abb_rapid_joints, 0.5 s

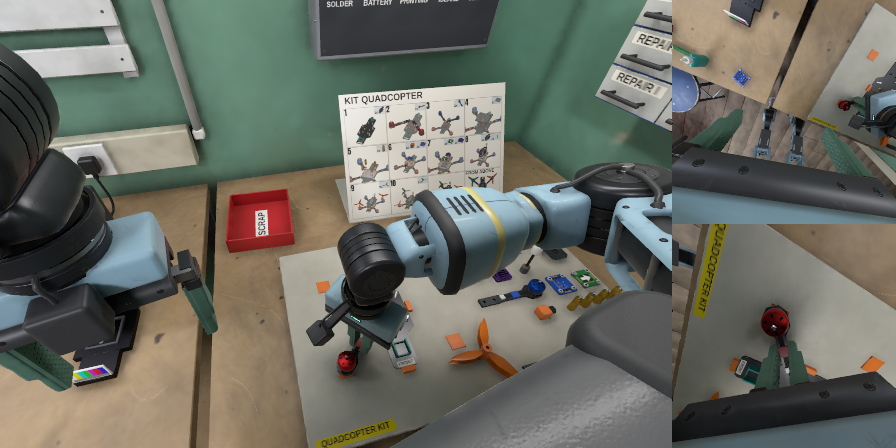R joints 95 47 -94 123 72 -83 -42, 378 -181 860, 0 0 -100, 87 50 0, 13. L joints 109 22 -65 119 -80 112 -82, 359 68 1097, 0 0 -100, 0 -100 0, 110. Torso joints 450. Base. Head -25 43. Camera 163 -35 1370, 66 -31 -68, -42 -91 0
T_ROB_R: MoveAbsJ [95.3,46.5,-94.5,123.3,72.0,-82.7,-41.7], vmax, fine, tool0;
T_ROB_R: g_MoveTo 12.5;
T_ROB_L: MoveAbsJ [109.0,22.2,-65.4,118.6,-80.3,111.8,-82.2], vmax, fine, tool0;
T_ROB_L: g_MoveTo 110.0;
Set_torso [450.2];
Set_base [0.0,0.0,0.0];
Set_head [-24.9,43.1];

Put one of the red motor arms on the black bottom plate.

T_ROB_R: MoveAbsJ [94.2,45.7,-95.1,121.7,70.7,-81.7,-39.6], vmax, fine, tool0;
T_ROB_R: g_MoveTo 0.0;
T_ROB_L: MoveAbsJ [108.9,22.3,-65.5,118.6,-80.4,111.7,-82.3], vmax, fine, tool0;
Set_base [0.1,0.0,0.0];
